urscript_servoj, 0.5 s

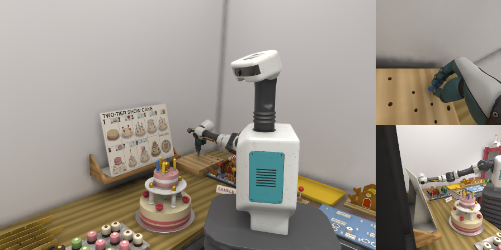R joints 26 65 48 33 -54 37, 369 -855 94, 4 -9 -100, 40 -91 10, 3, tips 15 37 124, 24 52 125, 7 57 125, -10 40 59, -21 39 53. Torso joints 305. Base. Camera 69 837 691, 21 -95 -25, -97 -23 4
servoj([0.4467, 1.1381, 0.8373, 0.5779, -0.9341, 0.6379])
rq_move(247)
set_thumb([0.015, 0.037, 0.124])
set_index([0.024, 0.052, 0.125])
set_middle([0.007, 0.057, 0.125])
set_ring([-0.010, 0.040, 0.059])
set_little([-0.021, 0.039, 0.053])
set_torso([0.305])
set_base([0.000, 0.000, 0.0000])

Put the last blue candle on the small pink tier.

servoj([0.4777, 1.2101, 0.9581, 0.6258, -1.0610, 0.6295])
rq_move(255)
set_thumb([0.015, 0.044, 0.121])
set_index([0.022, 0.050, 0.124])
set_middle([0.006, 0.051, 0.123])
set_ring([-0.010, 0.041, 0.057])
set_little([-0.021, 0.040, 0.052])
set_base([0.000, 0.000, 0.0001])
